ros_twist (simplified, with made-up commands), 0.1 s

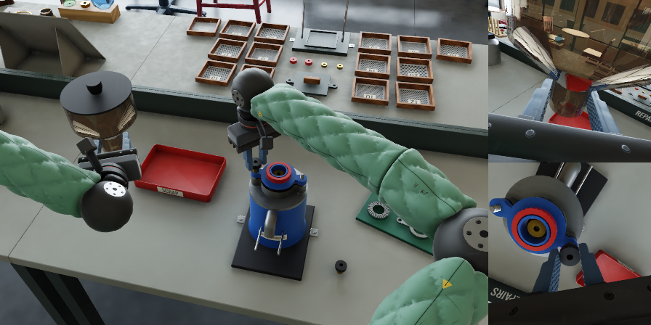R 809 -89 245, -1 -1 -100, -74 67 0, 27. L 668 180 371, 86 48 -16, 49 -87 0, 47. Base. Camera 103 -318 1016, 65 24 -72, 31 -95 -4

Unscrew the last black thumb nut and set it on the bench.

right_twist: {linear: {x: 0.000, y: 0.000, z: 0.000}, angular: {x: 0.03, y: 0.03, z: 2.09}}
right_gripper: {position: 0.000}
left_twist: {linear: {x: 0.003, y: -0.001, z: -0.002}, angular: {x: 0.00, y: 0.00, z: 0.00}}
left_gripper: {position: 0.037}
cmd_vel: {linear: {x: 0.000, y: 0.000}, angular: {z: 0.00}}
